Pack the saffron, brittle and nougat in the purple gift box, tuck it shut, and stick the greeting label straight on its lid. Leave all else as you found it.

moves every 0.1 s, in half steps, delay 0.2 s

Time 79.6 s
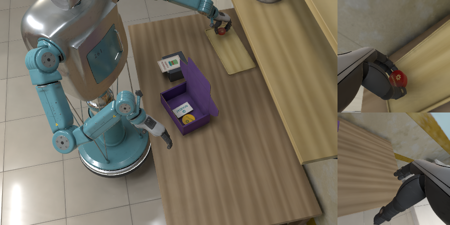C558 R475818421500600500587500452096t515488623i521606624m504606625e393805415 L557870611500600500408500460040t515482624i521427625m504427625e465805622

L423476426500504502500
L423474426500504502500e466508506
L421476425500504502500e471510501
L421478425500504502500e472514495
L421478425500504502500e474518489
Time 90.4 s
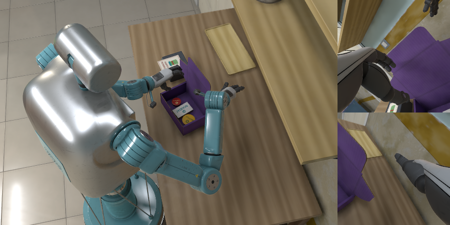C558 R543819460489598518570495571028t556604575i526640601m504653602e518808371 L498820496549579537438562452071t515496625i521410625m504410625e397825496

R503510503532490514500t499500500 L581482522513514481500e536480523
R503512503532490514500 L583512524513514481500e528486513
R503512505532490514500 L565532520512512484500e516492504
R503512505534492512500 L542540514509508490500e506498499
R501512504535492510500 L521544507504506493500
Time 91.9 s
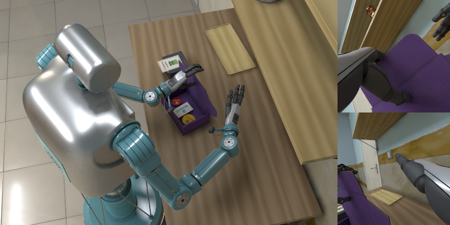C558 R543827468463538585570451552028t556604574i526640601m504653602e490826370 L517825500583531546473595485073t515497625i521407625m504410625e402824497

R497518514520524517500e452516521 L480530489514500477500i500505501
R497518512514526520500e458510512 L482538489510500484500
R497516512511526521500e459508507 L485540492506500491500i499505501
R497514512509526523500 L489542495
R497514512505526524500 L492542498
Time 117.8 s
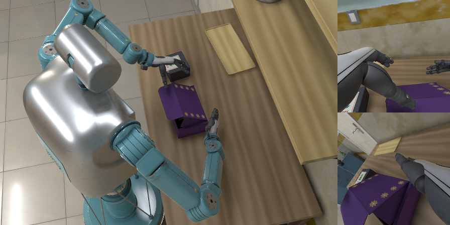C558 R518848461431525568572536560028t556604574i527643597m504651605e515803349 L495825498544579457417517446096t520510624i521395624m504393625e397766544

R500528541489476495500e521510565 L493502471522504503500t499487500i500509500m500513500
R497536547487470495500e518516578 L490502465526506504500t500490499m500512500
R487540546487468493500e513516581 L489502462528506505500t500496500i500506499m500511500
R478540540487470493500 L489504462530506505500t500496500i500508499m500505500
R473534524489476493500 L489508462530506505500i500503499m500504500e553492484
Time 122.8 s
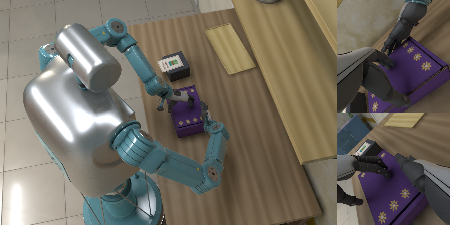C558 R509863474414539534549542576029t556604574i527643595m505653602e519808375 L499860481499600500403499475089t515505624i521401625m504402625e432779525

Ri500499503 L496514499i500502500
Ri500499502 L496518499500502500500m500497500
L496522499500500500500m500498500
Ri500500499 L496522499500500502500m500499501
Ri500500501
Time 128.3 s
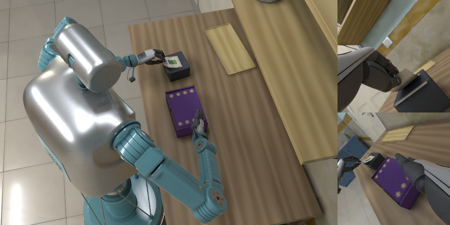C558 R501845456423534554563536568030t556604574i527643597m505654601e520795346 L479850548569567527437574476000t516459623i522448625m505448625e380786539

L496442499
L492446498
L494466499
hold
L500500500
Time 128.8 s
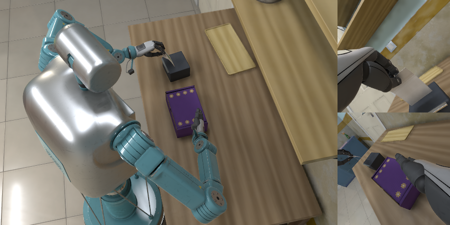C558 R501845456423534554563536568030t556604574i527643597m505654601e520794346 L479837548569567527437574476000t516459623i522448625m505448625e374779541

hold
L501500494
L515494473498502500500
L534486446498504500500e528504503
L546480423500504500500e543508502
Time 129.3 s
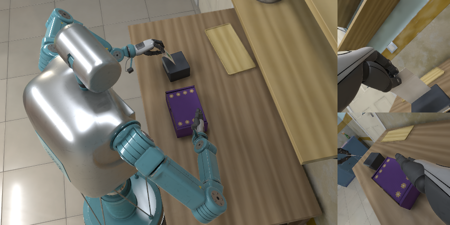C558 R501845456423534554563536568030t556604574i527643597m505654601e520794346 L479835548569567527437574476000t516459623i522448625m505448625e373779541

L550478411500504500500e551512500
L551478408498506500500e556516497
L552478406498506500500e563518495
L550482405498506500500e567522487
L548488403498506500500e570526482
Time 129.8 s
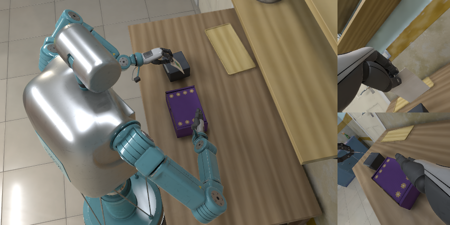C558 R501845456423534554563536568030t556604574i527643597m505654601e520795346 L491830525571567523437574478000t516459623i522448625m505448625e388783541

L545500402e572534474
L541512401498504500500e572540466
L536520404498506500500t501493498i498509496e566542458
L532526411500506500500e558540456
L520528437e540532464
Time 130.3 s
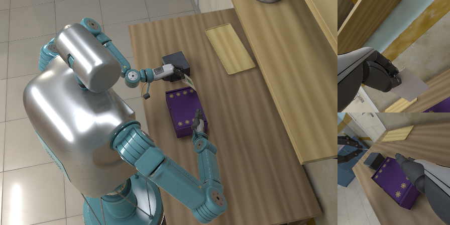C558 R501845456423534554563536568030t556604574i527643597m505654601e520795346 L502829501572567519436574479000t516459623i522448625m505448625e403790535

L507530465e518524476
L497534485498502500500e502520484
L491540494e495518488
L488536497
L488530497
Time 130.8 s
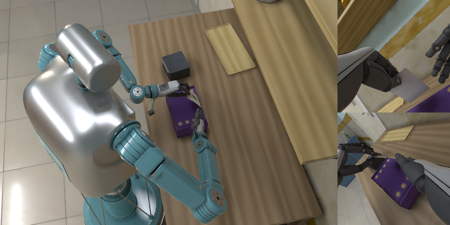C558 R501845456423534554563536568030t556604574i527643597m505654601e520794346 L507837486572567517436574481000t516459623i520448625m505448625e412798527

L486528497
L483526496
L483524496
R499500504 L481526495
R492502523 L481528495e494510492
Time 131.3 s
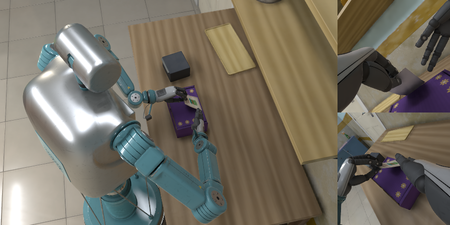C558 R501845456423534554563536568030t556604574i527643597m505654601e520794346 L502846485572567516436574481000t516459623i520448625m505448625e409803524

R483502545 L481530495e496510493
R477502560 L484530496
R474502564 L488526497
R477508554 L492516498
R484516541
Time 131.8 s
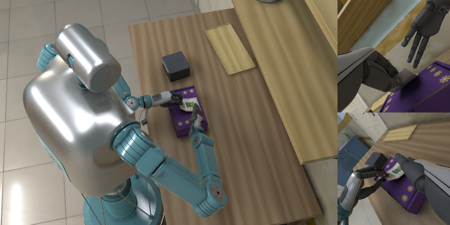C558 R498846465423534553563536568030t556604574i527643597m505654601e521799353 L498853484572567516436574481000t516459623i520448625m505448625e407805522

R490524522
R494530507
R498530501e500504510
R500526500e502502509
R500518498e499502504
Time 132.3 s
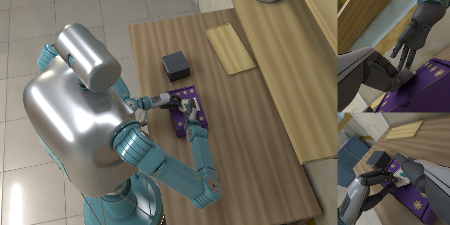C558 R494850474423534553563537568030t556604574i527643597m505654601e518806362 L497855484572567516436574481000t516459623i520448625m505448625e407806522

Re500502502
Rm492500500
Rm491500500
Rm490500500 L502500500500500502500t501494498i500506498m500503498
Rm489500500 L505496503497500514500t500498499i500502499m500501499
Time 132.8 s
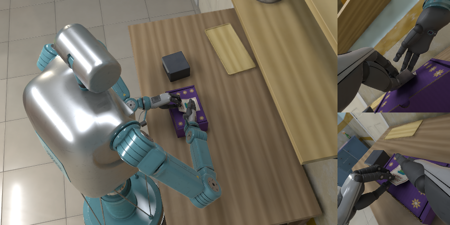C558 R494854474423534554564534569029t556604574i527643597m511653602e518806363 L497855483572567516436574481000t515460623i520449625m505448625e407806522

Rm489500500 L509492504493500529500t500501500i500499500m500499500
Rm491500500 L511492505491500537500t500502500i500499500m500499500e520464521
Rm490500500 L511494505489500536500t500502500i500498500m500498500e526460521
Rm489500500 L512494503489500536500t500503500i500497500m500497500
L514496503489500538500t499507500i500492500m500492500
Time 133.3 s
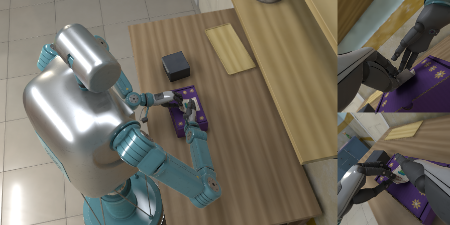C558 R494853474423534554564534569029t556604574i527643597m509653602e518806363 L498854484557581512422558478000t516461623i521447625m504447625e410799526

Rm488500500 L514498503489500538500t499511500i500490500m500491500
R499508498m487499500 L510500502491500537500t499512501m500492501
L506500501492500531500t499510501
Rm486499500 L501500502493498521500t500507501e524472504
Rm485499500 L496500499495498511500
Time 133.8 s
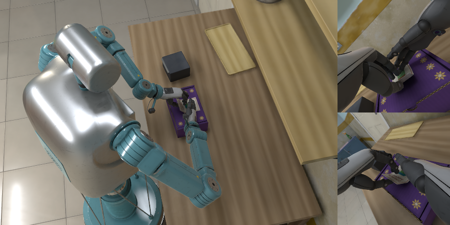C558 R494853474423535554564533569029t556604574i527643597m508653602e518806363 L500854484529596505408529474018t515471624i521438625m504437625e418791528

Rm485499501 L490502498t500501501
Rm484499500 L486500497
Rm484501498 L486500497t500501500
Lt500496500
Rm484501497 Lt500495500
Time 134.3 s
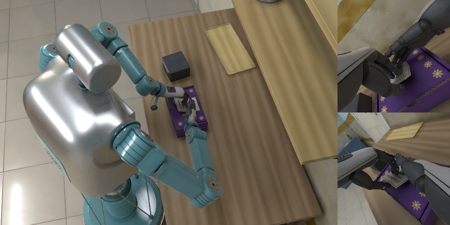C558 R494853474424535555564533569029t556604574i527643597m507652604e518806363 L498854484519598502406519473025t515476625i521436625m504436626e420788529

Lt500495500
L500500500
Rm484501497
Rm484501497
hold
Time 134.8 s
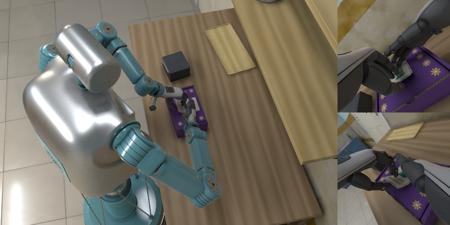C558 R494853474424535555564532570029t556604574i527643597m505653603e518806363 L497854484519598502406519473020t515471625i521436625m504436626e419788529

Rm483501496 L496498499503500495500
L484488496506500483500
L475486494508500475500
L473490493509500471500
L475498494510500469500
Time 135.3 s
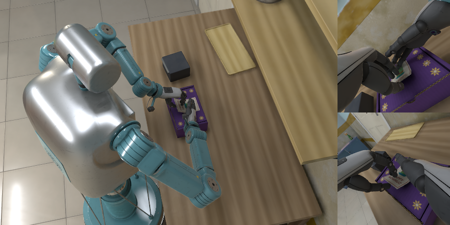C558 R494853474424535554564532570029t556604574i527643597m505653602e518806363 L496853483525597504407525473020t515471625i521436625m504436626e417790529

L474506496511500470500e465534491
L471518493512500468500e466536486
L463530491512500466500e462544478
L458538488510500465500e462550472
L456544487510500467500e467550467
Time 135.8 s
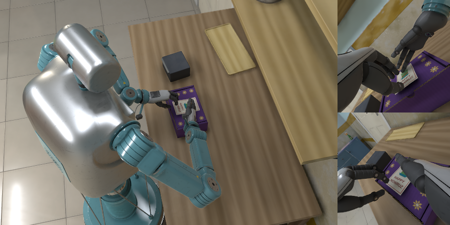C558 R493853475424535554564532570029t556604574i527643597m505653602e518806363 L488853482553583514420555477020t515471625i521436625m504436626e405801527

L464550489509500473500e477544466
L479558493507502481500e491538463
R494512492 L499558498e504528468
R478512488 L512548503
R465512485m484499499 L514530503
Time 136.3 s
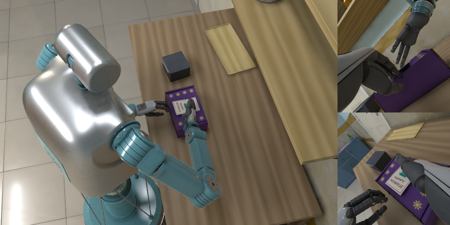C558 R493853474424535554564532570030t556604574i527643597m504654601e517806363 L480866479572567519435574483020t515471625i521436625m504436626e400812518

R457512483m484498501
R455514483492500508500m485494505 L503502503500498500500
R452514484m486492509
R452512484491498510500m486491509 Lm499498500
R450512484
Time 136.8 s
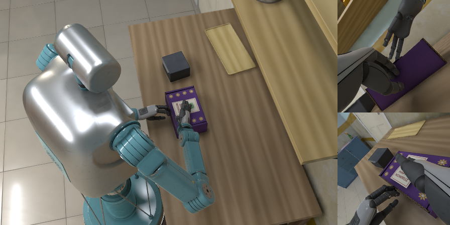C558 R486853472424535555565531569033t556604574i527643597m503661591e511811359 L482871479572567519436575482019t515471625i521436625m505437625e401814515

R448512483m487487515 Lm499496501
R448512485m488487514
R458506488491496510500m488488511 Lm500495502
R473494491m489487511
R489478495m489494504 L498498501m500495502
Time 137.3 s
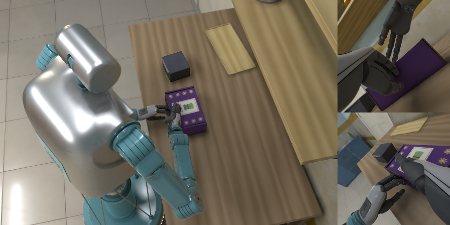C558 R475853469424536555565531569030t556604574i527643597m503654602e501816354 L482871479572566520436575482019t515471625i521436625m504438624e401814515

R497464497m491497499 L486492499m500495501
R500454492m498504494 L477478501
R506454477m506507493 L475458510m500501500
R511458464m509508493 L476444521m500503499e477466542
R512458458m509505496 L475440525e476460546
